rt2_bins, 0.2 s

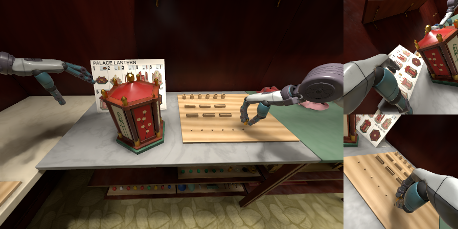R 655 -364 82, 0 1 -100, 94 34 0, 6, tips 21 43 153, 34 68 155, 9 71 154. L 725 395 206, 25 -24 -94, -66 66 -35, 119, tips 22 14 152, 30 -130 154, 6 -130 154. Base. Head -1 39. Camera 266 -2 433, 78 -2 -63, -2 -100 0

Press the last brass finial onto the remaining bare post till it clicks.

0 126 147 157 128 128 128 255 128 129 127 128 128 128 128 127 127 128 128 128 128 128 128 0 128 128 128 128 128 128 128 128 128 128 128 128 128 128
